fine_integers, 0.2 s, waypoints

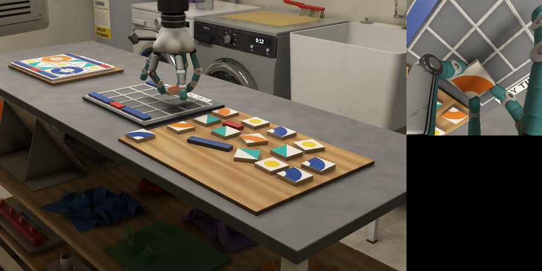R 620 -27 65, 0 0 -100, 90 -43 0, 50, tips 0 -33 147, 102 -33 138, 19 27 147, -19 27 147, -102 -33 138. Base. Camera -452 -782 436, 79 49 -36, 53 -85 1
61990,-2724,6470,26562,16736,-48,5015,0,-3268,14671,10185,-3291,13767,1927,2709,14690,-1933,2711,14683,-10195,-3288,13779,0,0,0

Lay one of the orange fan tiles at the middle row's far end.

62879,2314,6570,26316,17230,28,3514,0,-2932,14592,10190,-3303,13759,1901,2422,14628,-1909,2426,14623,-10229,-3286,13774,2,2,0
